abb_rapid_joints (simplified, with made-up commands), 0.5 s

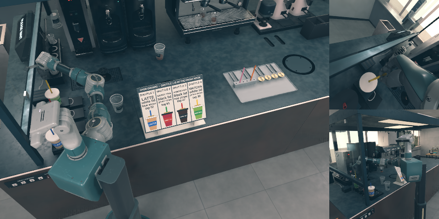R joints 77 58 -58 63 57 -71 32, 672 -493 298, 3 4 -100, 87 -49 0, 0, tips 15 39 125, 24 51 125, 6 53 125, -10 41 63, -22 40 57. Torso joints 853. Base. Camera -466 383 1438, 23 -60 -77, -94 -35 0
MoveAbsJ [76.9,57.6,-58.4,62.6,56.9,-71.1,32.0], v10, fine, tool0;
g_MoveTo 0.0;
Set_thumb [14.7,39.0,124.5];
Set_index [23.9,51.0,125.2];
Set_middle [5.8,53.3,124.9];
Set_ring [-10.1,41.0,62.8];
Set_little [-21.7,40.1,56.7];
Set_torso [853.3];
Set_base [0.0,0.0,0.0];

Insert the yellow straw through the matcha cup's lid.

MoveAbsJ [72.8,57.9,-58.3,62.8,56.5,-67.3,33.2], v40, fine, tool0;
Set_thumb [15.0,41.9,123.8];
Set_index [23.4,49.8,124.6];
Set_middle [5.8,51.7,124.2];
Set_ring [-10.3,41.1,63.1];
Set_little [-21.4,39.9,57.0];
